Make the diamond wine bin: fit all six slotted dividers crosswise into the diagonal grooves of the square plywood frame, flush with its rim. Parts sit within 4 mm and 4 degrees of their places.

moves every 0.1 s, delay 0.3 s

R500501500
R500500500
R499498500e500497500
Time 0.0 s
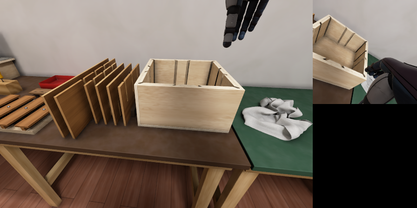C533 R535509322500600500543500590081t513490603i518589604m503590605r489590602l476588586e546487240 E526532

R499494500e500493500
R499490500e500488500
R500486500e500485500
R500483500e500481500
R499480500e500478500
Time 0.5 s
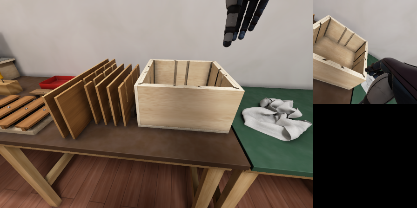C533 R535508322500600500543500590081t513490603i518589604m503590605r489590602l476588586e546487240 E526532

R499477500e499476500
R499473500e499477501
R500471500e499478502
R500474500e499477501
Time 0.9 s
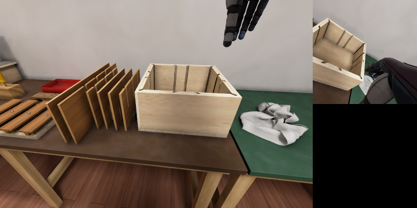C533 R535508322500600500543500590081t513490603i518589604m503590605r489590602l476588586e546487240 E526532

R500477500e500477500
R499478500e500477500
R499478500e500477500
R500478500e500477500
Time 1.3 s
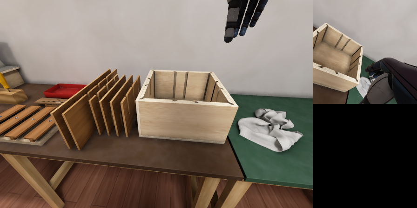C533 R535507322500600500543500590081t513490603i518589604m503590605r489590602l476588586e546486241 E526532

R500479500e500477500
R500480500e500477499
R499479500e500477500
R499478500e500477500
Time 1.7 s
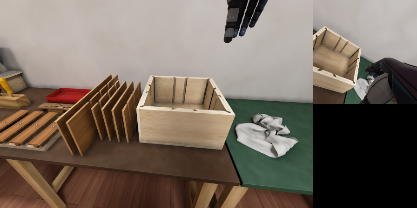C533 R535507322500600500543500590081t513490603i518589604m503590605r489590602l476588586e546486241 E526532

R500477500e500477500
R500478500e500477500
R499478500e500477500
R499478500e500477500
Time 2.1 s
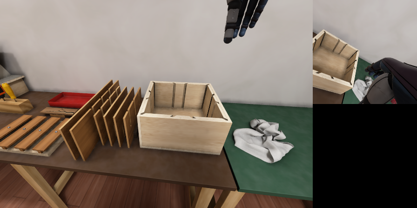C533 R535507322500600500543500590081t513490603i518589604m503590605r489590602l476588586e546487240 E526532

R500477500e500476500
R500477500e500476500
R499478500e500476500
R499476500e500476500
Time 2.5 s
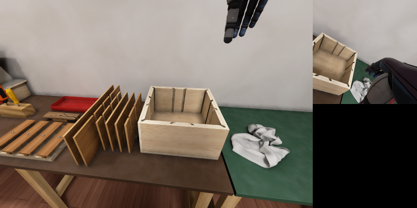C533 R535507322500600500543500590081t513490603i518589604m503590605r489590602l476588586e546486241 E526532

R499478500e500476500
R500477500e500477500
R500479500e500477499
R500478499e500477500
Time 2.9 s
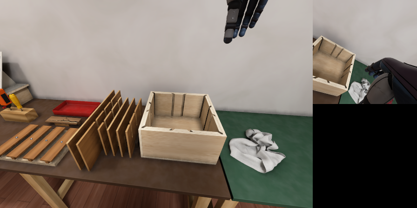C533 R535507322500600500543500590081t513490603i518589604m503590605r489590602l476588586e546487241 E526532

R499479499e500477499
R499477500e500477501
R499477500e500477501
R500478500e500477501
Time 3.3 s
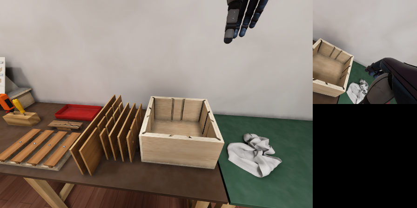C533 R535507322500600500543500590081t513490603i518589604m503590605r489590602l476588586e546487240 E526532

R500479500e500477500
R500478500e499477500
R499479500e499477500
R499478500e500477500
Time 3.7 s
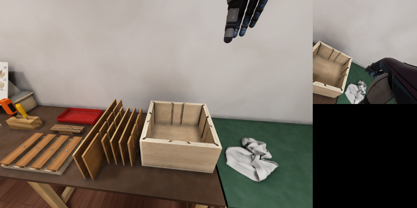C533 R535507322500600500543500590081t513490603i518589604m503590605r489590602l476588586e546486240 E526532

R499478500e500477500
R500478500e500477500
R500479500e500477500
R499481500e500477499
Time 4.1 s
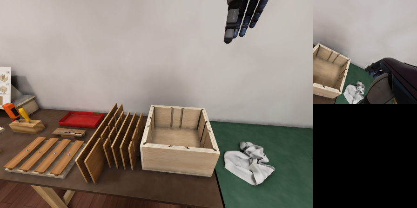C533 R535507322500600500543500590081t513490603i518589604m503590605r489590602l476588586e546487240 E526532

R499484500e501477498
R499488500e501481498
R500492500e501488499
R500496500
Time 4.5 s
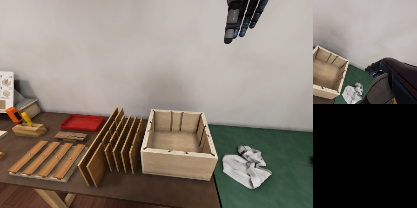C533 R535507322500600500543500590081t513490603i518589604m503590605r489590602l476588586e546487240 E526532

hold
hold
hold
B500501501
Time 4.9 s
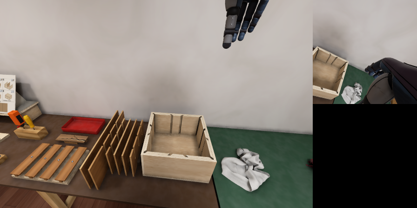C533 R535509322500600500543500590081t513490603i518589604m503590605r489590602l476588586e546487240 E526532

B503506509
B508515523
B513526539
B517536553
B520544563
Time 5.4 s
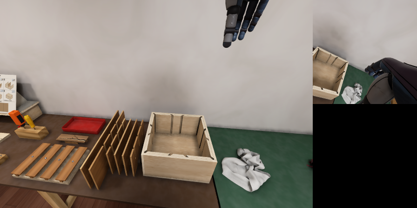C533 R535509322500600500543500590081t513490603i518589604m503590605r489590602l476588586e546487241 E526532

B521548570
B521549571
B520547568
B519542562
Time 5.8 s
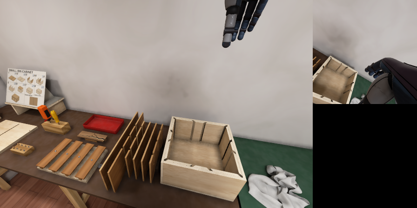C533 R535509322500600500543500590081t513490603i518589604m503590605r489590602l476588586e545487240 E526532

B516533549
B512525536
B506514520
hold
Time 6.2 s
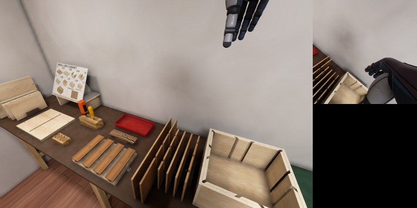C533 R535509322500600500543500590081t513490603i518589604m503590605r489590602l476588586e547487239 E526532

hold
hold
hold
hold
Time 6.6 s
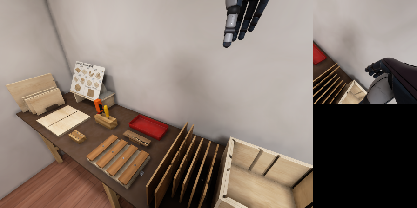C533 R535509322500600500543500590081t513490603i518589604m503590605r489590602l476588586e547487239 E526532

hold
hold
hold
hold
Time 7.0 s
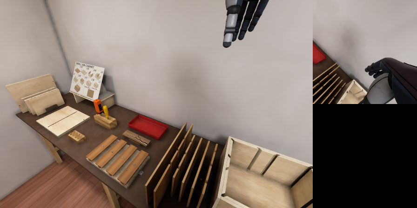C533 R535509322500600500543500590081t513490603i518589604m503590605r489590602l476588586e546487240 E526532

hold
E492503
E470510
E437521
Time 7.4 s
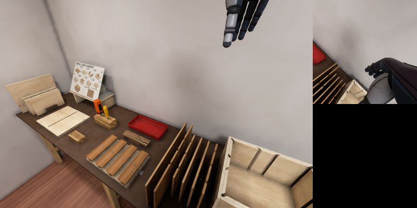C533 R535509322500600500543500590081t513490603i518589604m503590605r489590602l476588586e546487240 E526532

E404531
E379540
E368543
E373542
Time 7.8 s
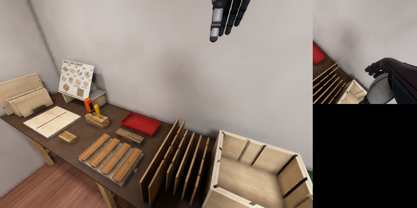C534 R529508324500600500538500593081t513490603i518589604m503590605r489590602l476588586e545486243 E523534

E394535
E428524
hold
hold
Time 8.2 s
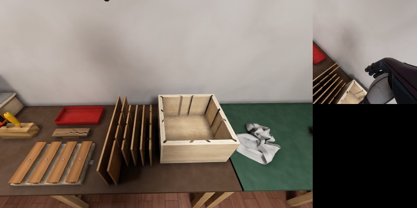C545 R473504326500600500482500598081t513490603i518589604m503590605r489590602l476588586e530482266 E490544

hold
hold
hold
hold
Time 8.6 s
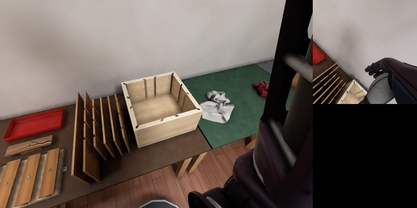C549 R450502317500600500459500591081t513490603i518589604m503590605r489590602l476588586e520480272 E476549

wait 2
Ri501500500r500491501l500498501
Rm501500500r500464495l502480506
Ri502500500m502500500r502446473l505455497
Rr502456456l506448473
Rl504466460
hold
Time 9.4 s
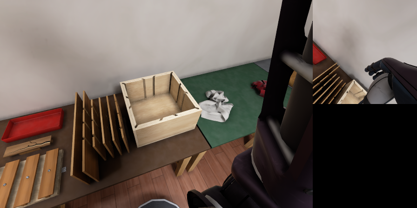C549 R449502317500600500458500591081t513490603i518589604m503590605r489577603l477583588e519480273 E476549

Rl500500487
Rr500500498l500501496
R499502500r500500498l500500498
R498508503499497498500
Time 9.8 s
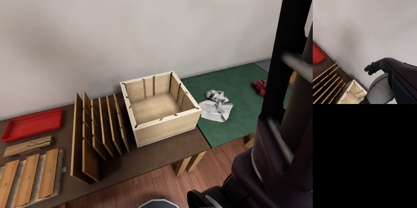C549 R449502317500600500458500591081t513489603i520589604m505590605r491533560l482532555e519480273 E476549

R497517507499493495500r500500498
R495528512498488493500e500509524
R493539515497484491500e500514534
R493549518496479490500r500500499e500520543
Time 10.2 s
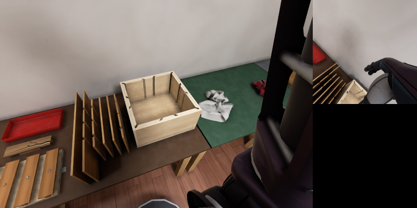C549 R449503317501600500457501590081t513489603i520589604m505590605r491533558l482533551e519481273 E476549

R492557518496475489500e500526547
R492563517496470490500e501533552
R492566516497467492500e503541554
R493567514498466495500e506548554
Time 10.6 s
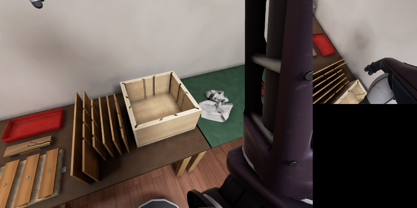C549 R447516322513599497440510580081t513489603i520589604m505590605r491533556l482532550e519486285 E476549

R495567512499466498500e508554551
R496565510500467501500e511559546
R498560509502469503500e513561539
R499554508504472506500e516560532
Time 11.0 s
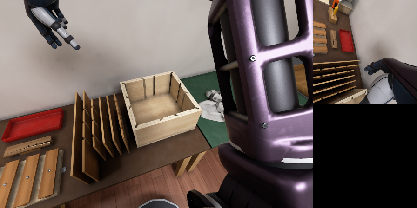C549 R444541329525597502415521548081t513489603i520589604m505590605r491533556l482532550e520501305 E476549

R502548508505475507500e517559526
R503542508505479508500e518556519
R505536508506483507500e517550513
R505530507506487507500e517542508
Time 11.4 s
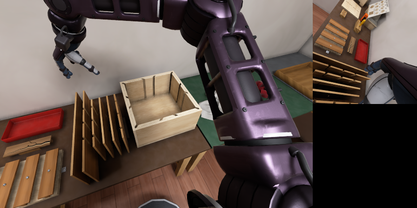C549 R443565333518597514402517508081t513489603i520589604m505590605r491533556l482532550e524524321 E476549

R505523506506491506500e513534505
R504516504504494504500e511522502
R502510502503496502500e505514501
Re503505500
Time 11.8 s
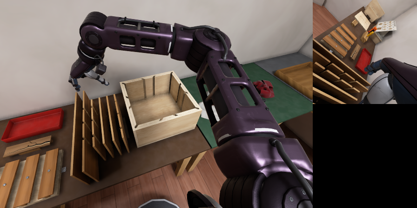C549 R444579337504597524401508485081t513489603i520589604m505590605r491533556l482532550e530544327 E476549

hold
R500501499
hold
hold
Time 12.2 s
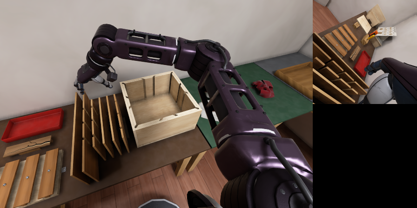C549 R445583339498596528402504479081t513489603i520589604m505590605r491533556l482532550e533550328 E476549

hold
hold
R499502498
hold
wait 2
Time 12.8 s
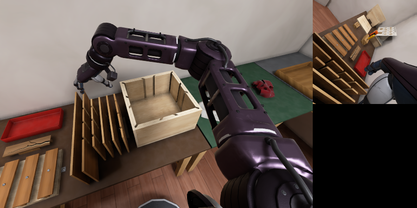C549 R445582339498596528402505479081t513489603i520589604m505590605r491533556l482532550e533549328 E476549

R502514501502499501500t500510501i500487501m500489500
R505528503504497502500t500512501i500485501m500488500
R508544506506496503500t500513501i500487500m500488500
R509552507507495504500t500512500i500489500m500488500
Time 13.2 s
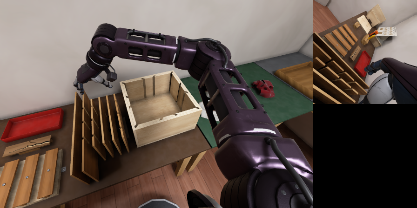C549 R445583338498596528402505479081t513490603i520589604m505589605r491533556l482532550e533549328 E476549

R509558507508495504500t500513500i500488500m500488500
R510558507508494504500t500512500i500488500m500488500
R509558507507495504500t500511500i500495500m500489500
R508554506507495504500t500503500i500495500m500495500e511528492
